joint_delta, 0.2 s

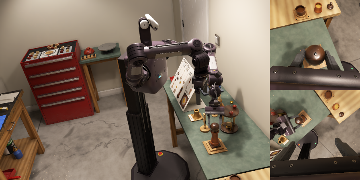R joints 154 31 -138 99 -77 49 141, 475 -229 452, 0 0 -100, 0 -100 0, 110. L joints 83 18 -102 88 -40 -2 -98, 512 -116 167, 15 -57 -81, -97 -26 0, 53. Torso joints 829. Base. Camera 831 -1342 1222, -49 71 -51, 86 48 -16

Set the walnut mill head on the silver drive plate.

L495500497497505499495490 B500500500
